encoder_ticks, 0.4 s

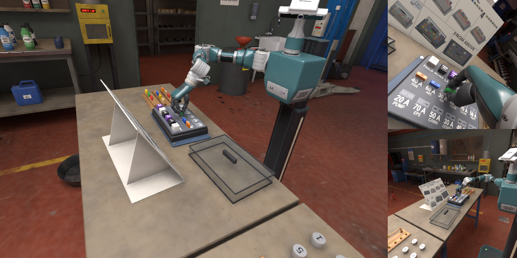R joints 89 50 -89 112 56 -74 67, 566 -126 80, 0 1 -100, 100 -1 0, 4, tips 14 35 124, 24 53 126, 7 55 125, -10 43 56, -22 41 51. Torso joints 636. Base. Camera 939 694 545, -41 -74 -53, -89 46 5
3061,2618,1034,3328,2683,1205,2815,4,14,35,124,24,53,126,7,55,125,-10,43,56,-22,41,51,636,0,0,2048

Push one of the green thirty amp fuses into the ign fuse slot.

3051,2615,1038,3330,2664,1194,2867,0,18,50,119,22,44,123,6,47,121,-10,43,55,-22,42,51,636,0,0,2048
